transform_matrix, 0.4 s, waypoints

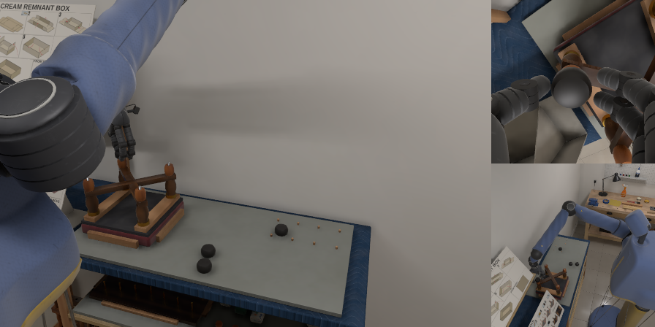R 795 161 231, 0 -1 -100, -57 -82 1, 51, tips 0 -38 176, 15 36 178, -15 36 178. Base. Camera -352 -666 801, 87 27 -41, 30 -95 1
matrix: 0.824 -0.566 -0.005 0.795 -0.566 -0.824 -0.007 0.161 0.000 0.009 -1.000 0.231; gripper: 0.051; thumb: 0.000 -0.038 0.176; index: 0.015 0.036 0.178; middle: -0.015 0.036 0.178
base: 0.000 0.000 0.000

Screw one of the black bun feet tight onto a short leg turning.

matrix: 0.980 0.198 0.000 0.795 0.198 -0.980 -0.001 0.161 0.000 0.001 -1.000 0.231; gripper: 0.044; thumb: 0.000 -0.033 0.176; index: 0.015 0.031 0.178; middle: -0.015 0.030 0.178
